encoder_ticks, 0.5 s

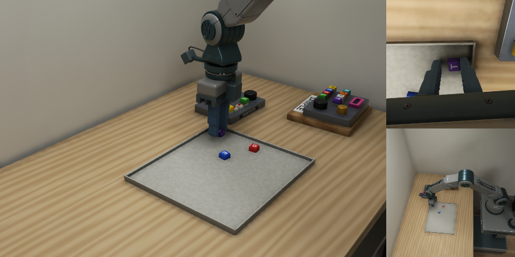R joints -12 44 -17 95 17 44 -17, 609 1 844, -1 0 -100, 7 -100 0, 27. Torso joints 501. Base. Camera 81 780 1318, 54 -71 -45, -79 -62 2
1914,2553,1858,3126,2242,2545,1855,27,501,0,0,2048

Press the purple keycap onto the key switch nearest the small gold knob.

1916,2557,1860,3126,2243,2541,1854,27,501,0,0,2048
